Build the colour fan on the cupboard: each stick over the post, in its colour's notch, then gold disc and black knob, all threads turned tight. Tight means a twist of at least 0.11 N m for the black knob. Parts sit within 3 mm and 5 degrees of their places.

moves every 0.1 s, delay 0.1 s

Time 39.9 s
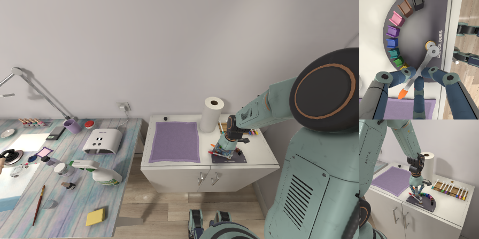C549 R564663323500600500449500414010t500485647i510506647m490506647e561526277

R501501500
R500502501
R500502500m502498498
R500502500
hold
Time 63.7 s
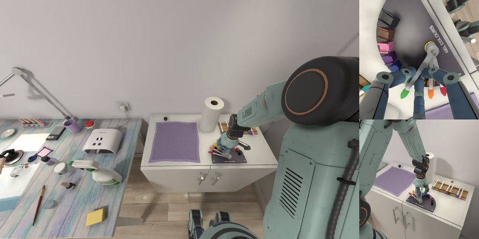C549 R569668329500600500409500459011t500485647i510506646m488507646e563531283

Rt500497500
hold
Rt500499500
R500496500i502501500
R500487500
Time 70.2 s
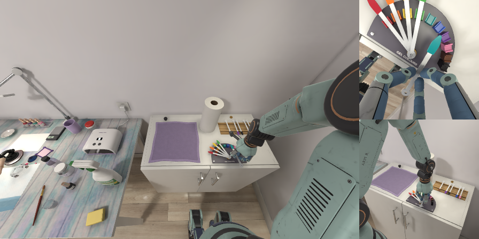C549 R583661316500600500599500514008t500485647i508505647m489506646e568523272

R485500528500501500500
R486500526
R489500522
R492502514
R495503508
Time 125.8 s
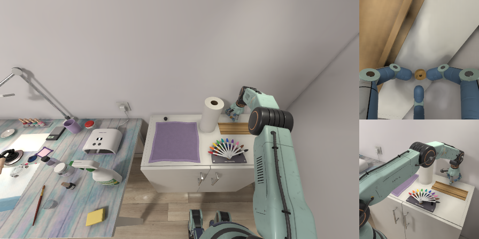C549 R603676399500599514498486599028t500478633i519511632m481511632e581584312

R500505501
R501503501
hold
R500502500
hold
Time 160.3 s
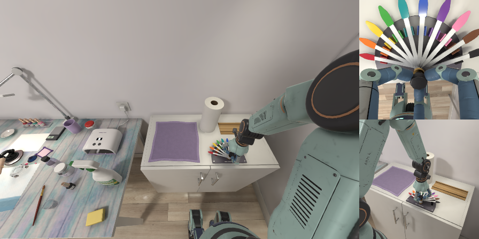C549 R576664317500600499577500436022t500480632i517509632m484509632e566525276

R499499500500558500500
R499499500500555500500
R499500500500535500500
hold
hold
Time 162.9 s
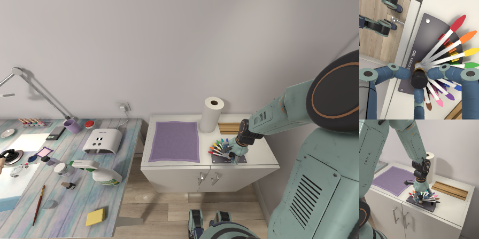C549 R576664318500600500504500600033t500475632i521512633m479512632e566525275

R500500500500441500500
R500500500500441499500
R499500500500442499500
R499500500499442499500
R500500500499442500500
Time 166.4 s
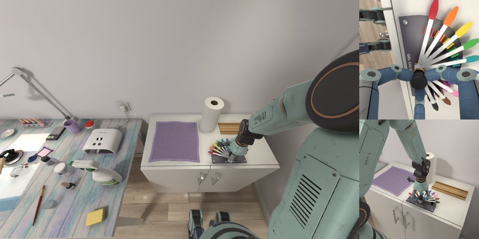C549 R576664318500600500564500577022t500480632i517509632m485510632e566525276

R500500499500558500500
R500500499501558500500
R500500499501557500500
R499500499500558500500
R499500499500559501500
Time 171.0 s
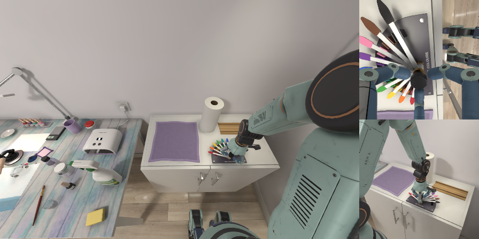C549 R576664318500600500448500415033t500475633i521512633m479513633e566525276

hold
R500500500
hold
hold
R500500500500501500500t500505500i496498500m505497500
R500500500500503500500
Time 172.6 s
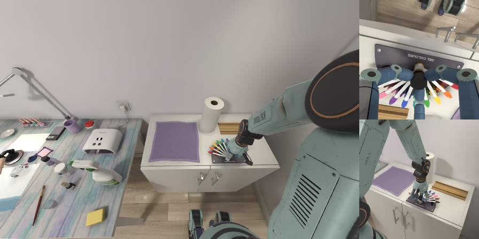C549 R576664318500600500408500538022t500480632i517509632m484510632e566525276

R501500500501557501500
R501500500501558501500
R501500500500558500500
R501500500500558500500
R501500499500557501500
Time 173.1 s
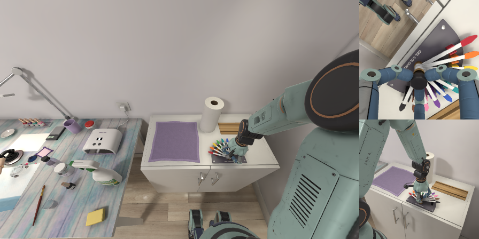C549 R576664318501600500491500600022t500480632i517509632m484510632e566526276

R501499499500558501500
R500500499500558500500
R500500499501559500500
R500499499501559500500
R500500499500557501500
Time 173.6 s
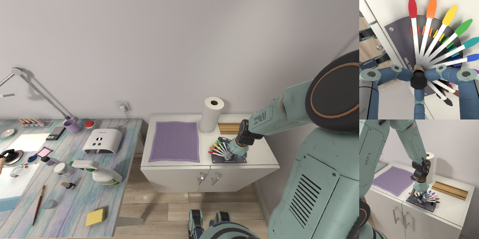C549 R576664318500600500585500553022t500480632i517509632m485510632e566526276

R500500499500557501500
R500499499500558500500
R499500499500558500500
R499500499500556500500
R499499499500543500500
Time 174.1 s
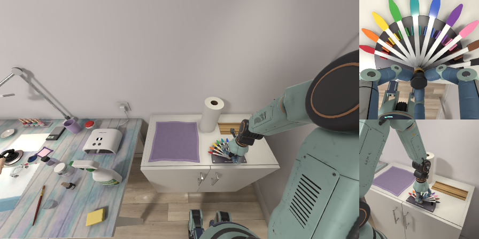C549 R576665317500600500586500449022t500480632i517509632m485510632e566526276

R499499500500530500500t500506497i490496494m507493494
R500500500500525500500
R500500500501524500500
R499499500501524500500
R499499500500525500500
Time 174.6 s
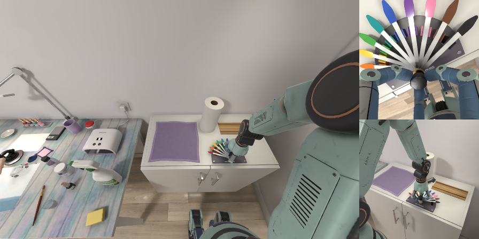C549 R576664317500600500545500411022t500480632i516509632m484509632e566525276

R499500500500524500500
R499499500500524500500
R499499500500524500500
R500500500500522500500
R500499500500514500500
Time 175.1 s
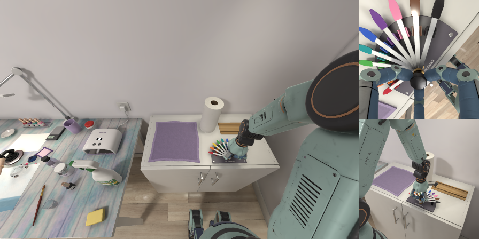C549 R576665317500600500501500400022t500480632i516509632m484509632e566525276

hold
hold
hold
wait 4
R499499500500499500500t500503498i495498497m504496497
R499499500500497500500t500499500i499500500m501500500
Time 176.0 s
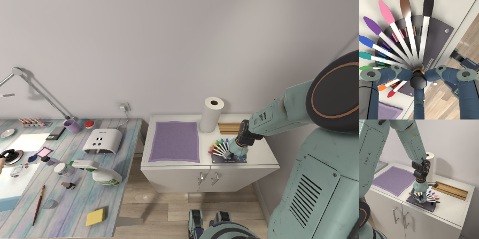C549 R576664317500600500493500400022t500480632i516509632m484509632e566525276

R500499500500490500500t500498500i502501500m498501500
R500499500500481500500t500496500i503502500m496502500
R500499500500466500500
R500500500499453499500t500498500
R500500500500448499500i502501500m498501500
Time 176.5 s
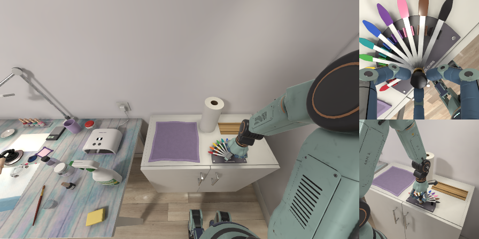C549 R576664317499600500524500403030t500476632i519511632m481511632e566525275

R500500500500446500500m499501500
R501500499500446500500
R501500500500448500500
R501500500500447500500
R500500500500447499500
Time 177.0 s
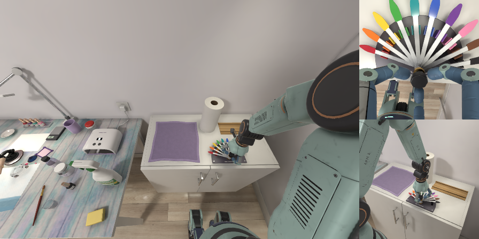C549 R576664317500600500595500468033t500475632i521512632m479512633e566525275

R500500500500447499500
R500500501499447500500
R501500501499447500500
R500500501500450500500
R500500500500468500500
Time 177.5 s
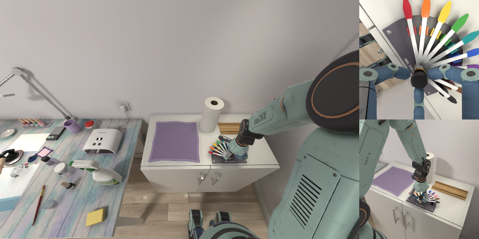C549 R576664317500600500578500563033t500475632i521512632m479512633e566525276

R500500500500489500500
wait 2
R500500500500500500500
hold
Rt500506500i496498500m504498500
R500500500500502500500
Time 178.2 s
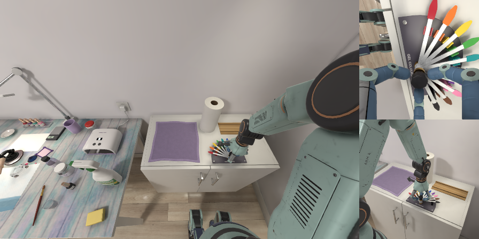C549 R576664317500600500557500582033t500475632i521512632m479512633e566525276

R500500500500507500500i496498500m504498500
R500500500500514500500t500498500i498499500m504498500
R500500500500520500500t500498500i501500500m504498500
R500500500500523500500t500501499i498499499m502499499
R500500500500524500500t500505498i494497497m505497496
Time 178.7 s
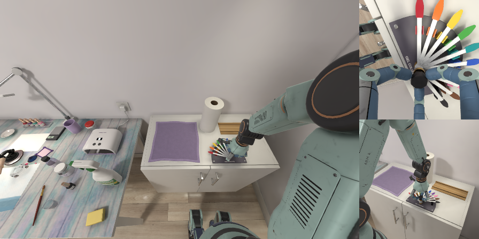C549 R576664317500600500575500566025t500478633i519510633m484510633e566525276

R500500499500525500500t500506497i491495495m507495495
R499500499500525500500i493496496m506496496
R499500500500525500500
R500500500500524500500i493496495m506495495
R500500500500525500500t500505497i492495495m507494495
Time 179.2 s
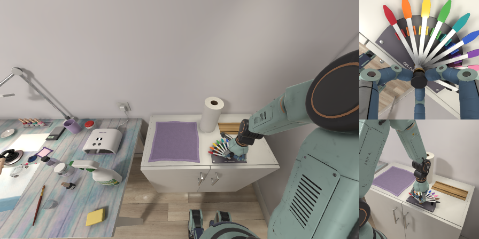C549 R576664317500600499597500524022t500480632i517510632m485510632e566525276

R500500500500525500500t500504498i494497496m505496496
R500500500501525500500i494497497
R499499500501525500500
R499499500500525500500
R500500500500524500500
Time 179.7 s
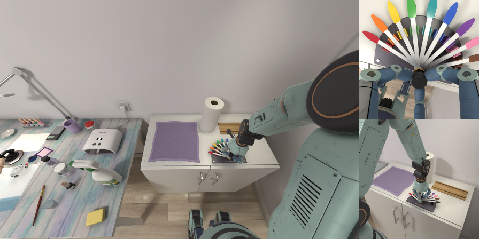C549 R576664317500600500597500477022t500480632i517510632m485510632e566525276

R500500500500524500500
R500500500500520500500i493497496m505494497
R500500500500510500500t500505497i491498495m505493496
Rt500506497i489499495m506491495
Ri489499494
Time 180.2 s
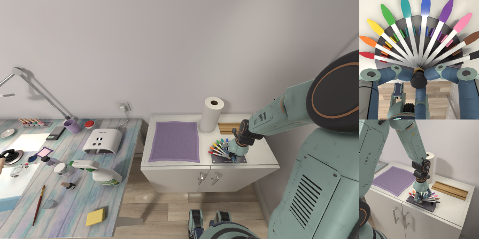C549 R576664317500600500586500448022t500480632i518507632m486511632e566525275

hold
Rm506491495
hold
R500500499
Ri489500495m505490495
hold
hold
R499500499500512500500
R499500499500522500500t500506496i488501495m505490495
R500500499500517500500
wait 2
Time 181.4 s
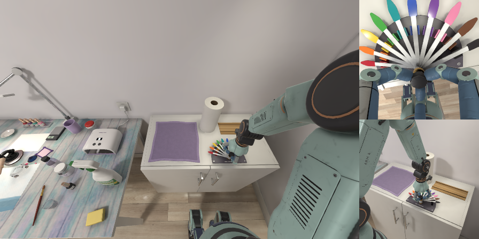C549 R576664317500600500574500432022t500480632i518508632m486511632e566525275

Rt500505498i491500496m503492497
Rt500502499i497500499m501497499
Rt500499500i501500500m499501500
Rt500497500i502502500m497502500
Rt500495500i504503500m495502500
Rt500488501i509507500m487505500
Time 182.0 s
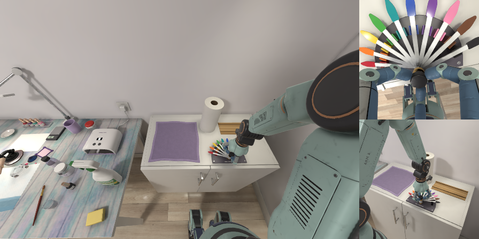C549 R576664317500600500573500432025t500478632i520508632m485512632e566525275

Rt500492501i507506501m489504501
Rt500496500i504504500
Ri501502500m497500500
R500494500
R500486500
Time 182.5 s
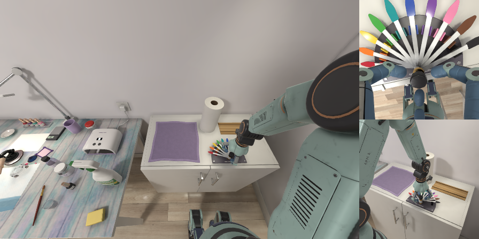C549 R576664317500600500573500431046t500469633i527515632m473516633e566525275

R501474499
R506464497
R520459490
R535462483
R544466479
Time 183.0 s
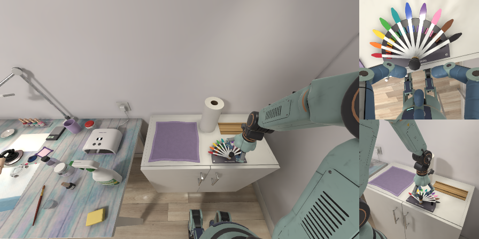C549 R580649315500600500573500432046t500469632i527515632m473515632e564518263

R545471478
R536479482
R525486488
R514493494
hold
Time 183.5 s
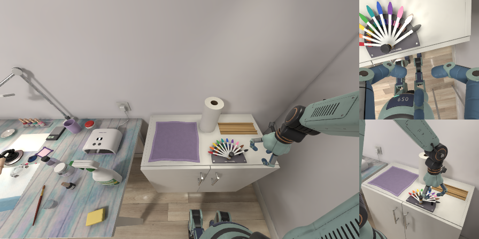C549 R600635306499600501573501431046t500469632i527515632m473515632e565513251

R500500500
hold
R500500500
hold
hold
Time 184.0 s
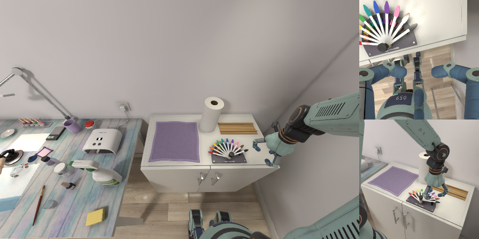C549 R601634305500600500573500431046t500469632i527515632m473515632e565513251

hold
hold
hold
hold
hold
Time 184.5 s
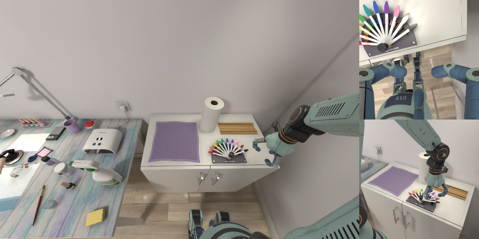C549 R601634305500600500573500431046t500469632i527515632m473515632e565513251

done
